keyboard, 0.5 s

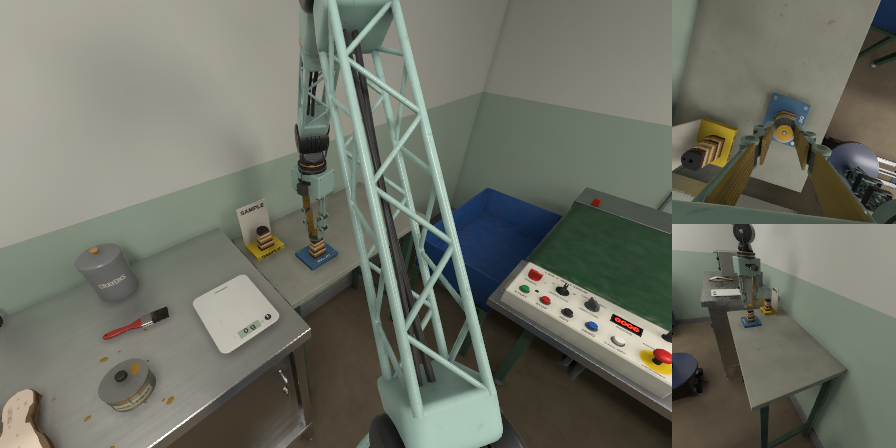R -75 646 829, 0 100 0, 80 1 -60, 41. Camera 779, 0 60 80, 100 0 0

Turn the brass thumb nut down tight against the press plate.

> q44
